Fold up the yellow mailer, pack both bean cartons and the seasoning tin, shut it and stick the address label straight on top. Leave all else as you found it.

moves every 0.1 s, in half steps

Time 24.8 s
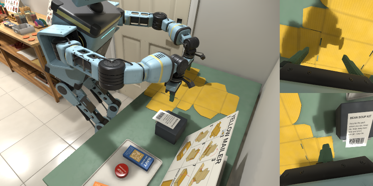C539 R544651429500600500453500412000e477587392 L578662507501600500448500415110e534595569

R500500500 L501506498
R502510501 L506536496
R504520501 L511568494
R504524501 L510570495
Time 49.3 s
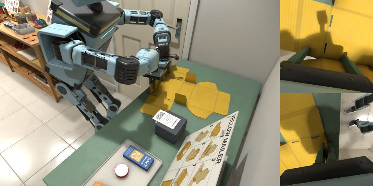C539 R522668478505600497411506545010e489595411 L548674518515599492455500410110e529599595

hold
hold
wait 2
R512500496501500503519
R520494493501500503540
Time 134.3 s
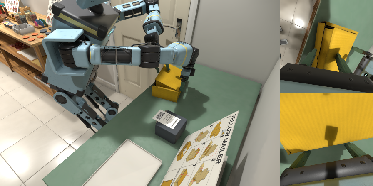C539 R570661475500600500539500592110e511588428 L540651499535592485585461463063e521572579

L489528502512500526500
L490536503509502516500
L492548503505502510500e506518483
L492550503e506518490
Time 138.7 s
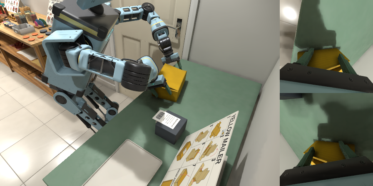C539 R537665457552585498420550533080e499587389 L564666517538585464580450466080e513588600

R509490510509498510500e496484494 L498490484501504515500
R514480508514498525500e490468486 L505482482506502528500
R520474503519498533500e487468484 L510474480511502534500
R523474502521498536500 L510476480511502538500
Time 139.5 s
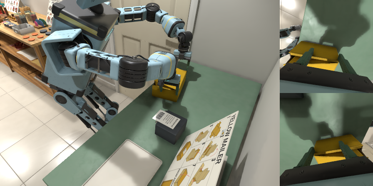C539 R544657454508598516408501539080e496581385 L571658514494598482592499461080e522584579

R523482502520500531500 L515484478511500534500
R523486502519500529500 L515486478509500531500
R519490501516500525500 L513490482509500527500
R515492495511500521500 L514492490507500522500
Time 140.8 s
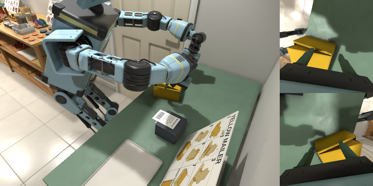C539 R549654453486595528410476537080e499586389 L574653510473596491590522463080e524589553

R496494494497500492500 L483466504503496482500
R496494494497498492500 L482470502501498481500
R497494492495498492500 L482468502501496481500
R498494495495500492500 L484468502503496482500
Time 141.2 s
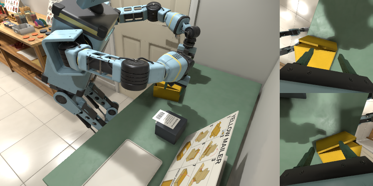C539 R548653452492596525409483537080e498584387 L570646511487599492594510466080e524579567

R495492492494500489500 L467474492503498482460e488452536
R492490486490498486500 L436484471503498482460
R489486483488498481500e484470481 L415490455503500480460
R487482482487498478500e483464483 L401490445502500477460
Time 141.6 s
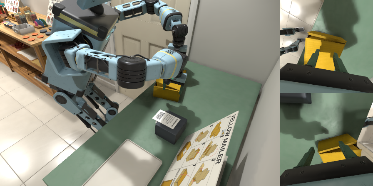C539 R546650449504598518407497537080e495579384 L556643503503600494594496467038e521569573

R486482480486498475500 L400498447502500477460
R487482478484496475500 L423520456502500484470
R488486481487496478500 L454540470501500492500
R495492490492498486500 L480530484
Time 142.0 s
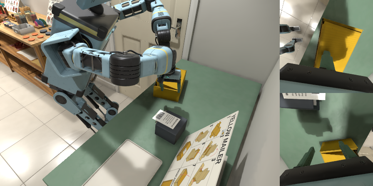C539 R544647445520598508407517534080e491573379 L542647495513599495593486467000e521564568

hold
hold
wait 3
L500504500
L500508500501500503500
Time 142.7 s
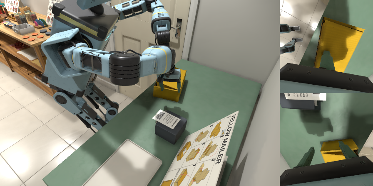C539 R544647445521597508408517534080e490573379 L542648495513599495593486467000e521564567

L500512500
L500516500501500503500
L500500500500500500500
L500500500500500500500
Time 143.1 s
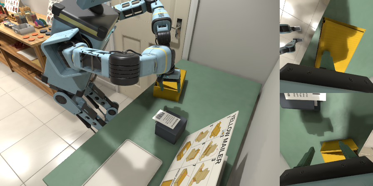C539 R544647445521597508408517534080e490573379 L542648495512599496593487467000e521565567

hold
hold
hold
hold
R525500507502532507530 L495492502
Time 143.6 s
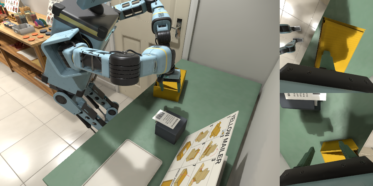C539 R544647445521598507408517537080e490573379 L541648495512599496593487467000e521565567

R549500517501564513500 L488484504498500495500
R558500522503574514500 L483486506497500492500
R556500521503576514500e543504566 L479492509497500492500
R555502519503576514500e539504566 L476498508498500495500
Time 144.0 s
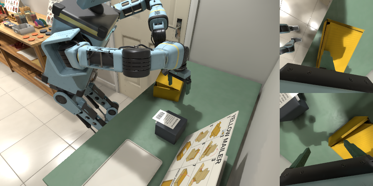C539 R557647449511599501441506581110e499574391 L537645496517598494593482467000e520562570

R554502521503574514500e538508570 L476500508498500495500
R551506524502574516500 L475502510498500493500
R547508533501576513500 L477500510498500493500
R546528560502576507500 L477508509498500495500
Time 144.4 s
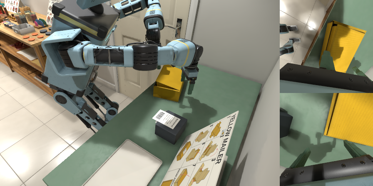C539 R568648456500600500494500600110e507577407 L532646498522597492592477467000e519560572

R544548585500572500500 L481512506498500495500
R531570587498558499500 L490520505
R513584571498544499500 L499526502
R492578544501524498500 L503530497
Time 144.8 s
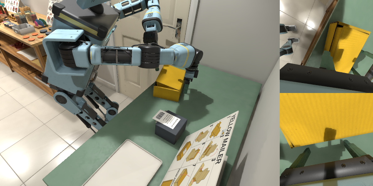C539 R573664473499600500534500594110e512589429 L530650499523597492591475468000e519561572

R480556520 L506526496e505512487
R483528504 L513514494
L519504494
L519500494
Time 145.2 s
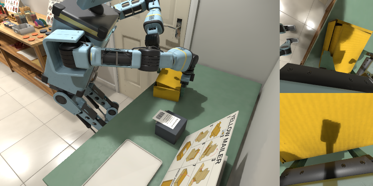C539 R570669474500600501535500594110e512592429 L533653498523597492591475468000e520563570

L515500495
L511494494
R497502501500500500500 L510488495
L510484495499500497500
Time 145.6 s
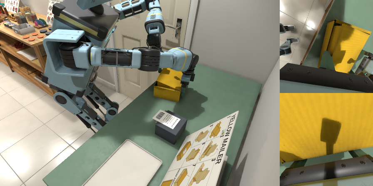C539 R570669474500600500535500594110e512592429 L535651497523597492591476467000e520563570

L508484497
L498486499
L488490504
L472490511
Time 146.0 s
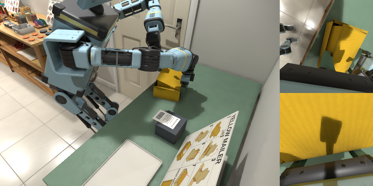C539 R570669474500600500535500594110e512592429 L533649497524597492591475468000e520562571

L460488515
L473490509
L490496503
hold
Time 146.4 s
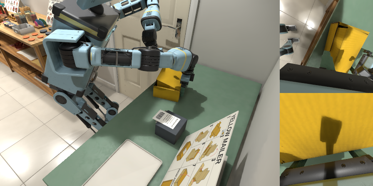C539 R570669474500600500534500594110e512592429 L529647499524597491591475468000e519560573

hold
L499490504493472502500e496490505
L495480507486444503500e493486512
R491500501500502500500 L495474509481434504500e492490521
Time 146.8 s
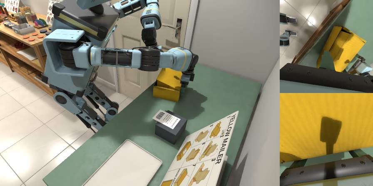C539 R570669474500600500535500594110e511592429 L528645500524597491597475495000e518558574

R481500504500506500500 L496476509481432506500e492492521
R473498505500510500500 L496476509481432504500
R464500505500512500500 L496476511481432504540
R459500508500512500500 L496478511481434504540
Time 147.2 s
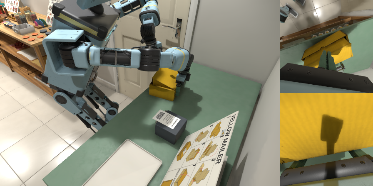C539 R563669475500600500542500591110e511590424 L527639502526596489587481546010e516557578

R458500510500514500500 L495478513483434504540e491490518
R460498510500514500500e498478489 L495480518483434504540e487488517
R462500509499512502500 L495482518481432504540e490490522
R469498509500510500500 L495482519481434504534e490494526
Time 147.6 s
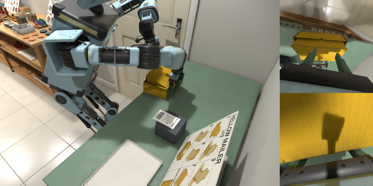C539 R555669477500600500550500586110e511585421 L526635506528595490554493584068e514555583

R477496504498506499500 L497486520483438504500e491496524
R500470478494494498500 L498492512490460503500e494494510
R520442454488480498500
R514428446477462493500
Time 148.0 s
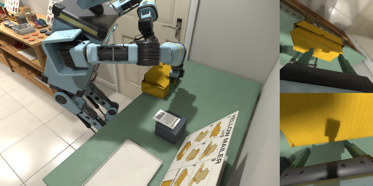C539 R555661471503600494543504590110e510580418 L526633508529595490533500594080e513554585

R497426452469448490500
R487426456466442489500
R486428454464442488500
R488438446464442488500
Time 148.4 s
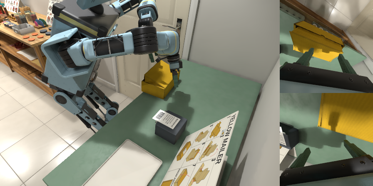C539 R552645461519594473503527596110e507565415 L526633508529595490533499594080e513554585

R492448437464440488460
R495462428466442489460
R497472424466442489460
R501480419466442489467e469488435
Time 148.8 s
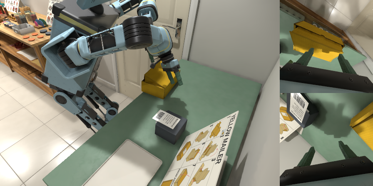C539 R551637445543582463466553578072e500555407 L526633508529595490533500594080e513554585

R504486416466442489500e469520413
R509494414466444489500e464542398
R513500415464444488500e456548397
R518508419466444489500e447550403
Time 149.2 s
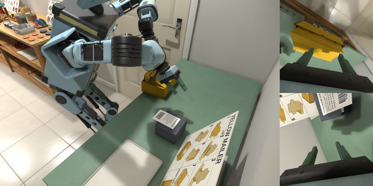C539 R554636427565568466445573542060e492562386 L526633508529595490533499594080e513554585

R518510430470450489500e441552409
R511506455481468493500e461538446
R504502484e483512478
hold
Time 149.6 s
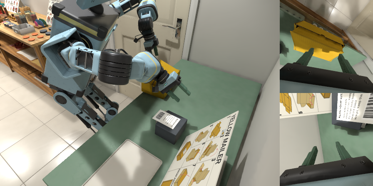C539 R556638419573562472442578522060e484569373 L526634508529595491533499594080e513554585

L499502504499500502500
L500496500
hold
hold
hold
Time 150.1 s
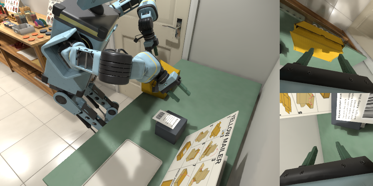C539 R556637419573562472442579522060e484569374 L526633508528595490533500594080e513554586

B498502497
B493507489
B487515478
B481523468
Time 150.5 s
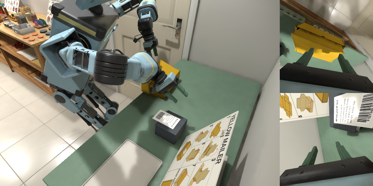C539 R551638417572562470443578525060e477569375 L524633507528595489536500593080e513554586

R496496505498500499500 B476529460
B473532454
B473533453
B475531456
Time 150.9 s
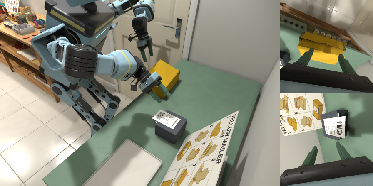C539 R529637416568562460447579531060e452569383 L515633509526595486548500588080e515554587

B478527461
R503502499 B482521469
B488514479
hold
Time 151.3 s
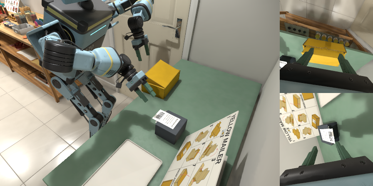C539 R514637417564561454450579536060e434569391 L508633510525595483557500583080e516554588

hold
hold
hold
hold
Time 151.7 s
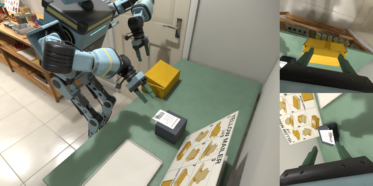C539 R515638416563562454450579536060e433569391 L509633509525595483557500582080e516554588

hold
hold
hold
L494538483491496484480e503500463
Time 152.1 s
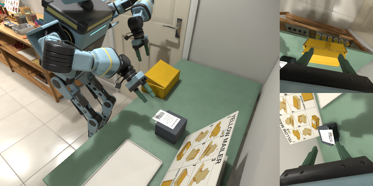C539 R514638416564562454450579536060e433569391 L509633510525595483557500582080e516554588

L487578467481494467500e513522421
L483594459476494461500e521558399
L486594458474494460500e523590395
Re502500501 L490600460473496460500e512616389
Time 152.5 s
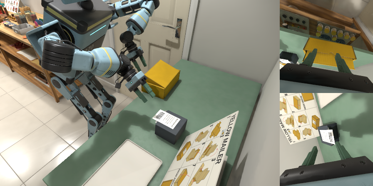C539 R514637416564562454450579536060e433569391 L506652502549582471552498585060e520565568

L502610462472498461500e501632402
L510608468476500463500e491630422
L514592480482500469500e478592428
L515572489485500477500e458532403
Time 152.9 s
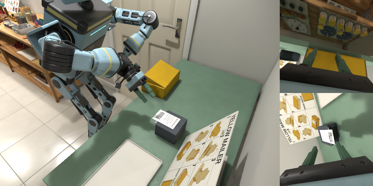C539 R514637416564562454450579536060e433569391 L508674495569561460551500586060e518590550

L511546494490500486500e459496412
L506516496
hold
L501500503500500500500
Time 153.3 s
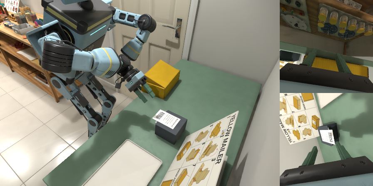C539 R514637416564562454450579536060e433569391 L509680494572555458551500586060e513590539

hold
hold
L505504498508504497500
L511506494514510492500e500500500
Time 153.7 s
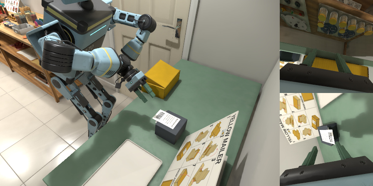C539 R514638416564562454450579536060e433569391 L510680494572555458552498585060e512589539

L512506492516512491500e504502506
L514506492514510492500e504500506
L519504488508506495500e501500503
L524504488e504496506
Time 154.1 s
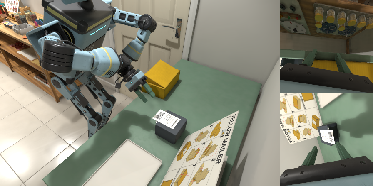C539 R514637416564562454450579536060e433569391 L513681492572555458557487581060e513590539

L515502493e504496506
L507498498e503492503
L503494499e500492500
L501488498498500499500e499488497
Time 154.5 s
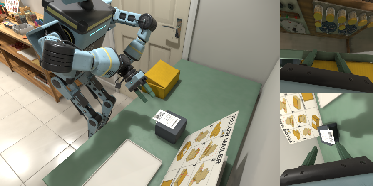C539 R514637416564562454450579536060e433569391 L516681491572555458557486581060e513589540

L501482498494498500500e499486497
L503476497490496498500e499484497
L508468495488494498500e496478494
L509462493484494496500e496474494
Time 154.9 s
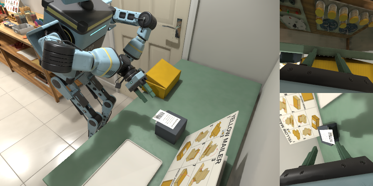C539 R514638416564562454450579536060e433569391 L516677491573552456555491583060e513586539

L515454489482492495500e494470493
L514460490484492498500e495472496
L514458490489496500500e505474515
L514458490e515482534
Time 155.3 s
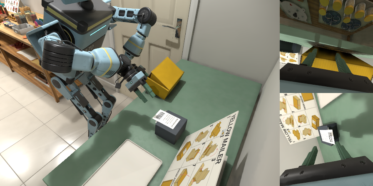C539 R514638416564562454450579536060e433569391 L519667489576546454552500586060e513579540

L519458490e518484541
L519460490e515486538
L521462489e510478530
L522466487
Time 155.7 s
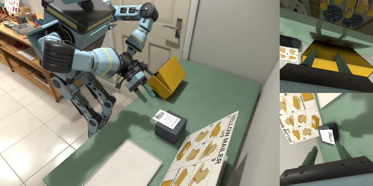C539 R514638416564562454450579536060e433569391 L523659487576546454552500586060e516575548

L518474487
L514480490
hold
L503496499
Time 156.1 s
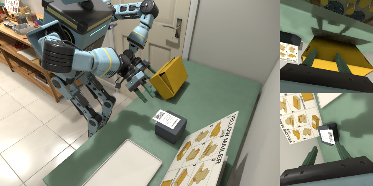C539 R514637416564562454450579536060e433569391 L526654485576546454552500586060e516571550

L500500500
hold
hold
L494510504
L486522510
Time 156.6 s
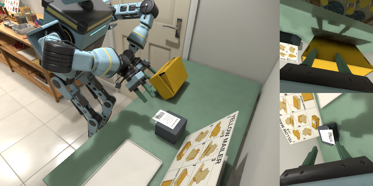C539 R514637416564562454450579536060e433569391 L525655485576546454552500586060e516572549

L481532512e498526484
L479536511501500503500
L481538510503500503500
L485540511502500505500
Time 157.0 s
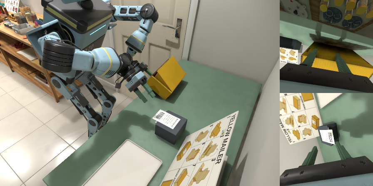C539 R514638416563562454450579536060e434569391 L521663487575547455552500586060e516578547

L488538508504500506500e499522491
L489538506504500506500e499520491
L492530503504500506500e497520492
L494524504502500505500
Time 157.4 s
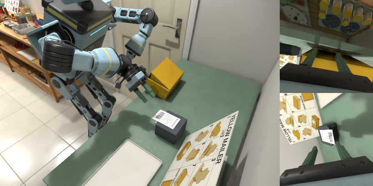C539 R514637416564562454450579536060e433569391 L519670489573552456552500586060e516583546

L492520505504500506500
L489514506504500506500e506512511
L487512506502500505500e502514505
L486518508e498514495
